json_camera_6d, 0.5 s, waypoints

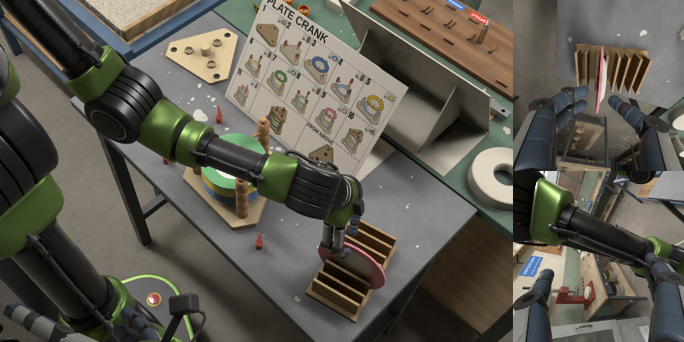R -188 159 612, -76 -30 58, 51 28 81, 126, tips 0 -75 146, 12 74 147, -12 74 147. L 172 129 1097, 21 66 72, 54 -69 47, 28, tips 0 23 145, 12 -22 146, -12 -23 146. Base. Camera 2019, 0 -55 -84
{"right": {"position": [-0.188, 0.159, 0.612], "rotation": [0.405, -0.912, 0.064, 0.510, 0.283, 0.812], "gripper": 0.126, "thumb": [0.000, -0.075, 0.146], "index": [0.012, 0.074, 0.147], "middle": [-0.012, 0.074, 0.147]}, "left": {"position": [0.172, 0.129, 1.097], "rotation": [-0.813, -0.297, 0.501, 0.545, -0.691, 0.475], "gripper": 0.028, "thumb": [0.000, 0.023, 0.145], "index": [0.012, -0.022, 0.146], "middle": [-0.012, -0.023, 0.146]}, "base": [0.000, 0.000, 0.000]}

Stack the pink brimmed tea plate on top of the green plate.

{"right": {"position": [-0.188, 0.159, 0.612], "rotation": [0.404, -0.912, 0.064, 0.511, 0.283, 0.812], "gripper": 0.126, "thumb": [0.000, -0.075, 0.146], "index": [0.012, 0.074, 0.147], "middle": [-0.012, 0.074, 0.147]}, "left": {"position": [0.178, 0.143, 1.113], "rotation": [-0.813, -0.293, 0.503, 0.545, -0.685, 0.483], "gripper": 0.026, "thumb": [0.000, 0.023, 0.145], "index": [0.012, -0.021, 0.147], "middle": [-0.012, -0.021, 0.147]}, "base": [0.000, 0.000, 0.000]}
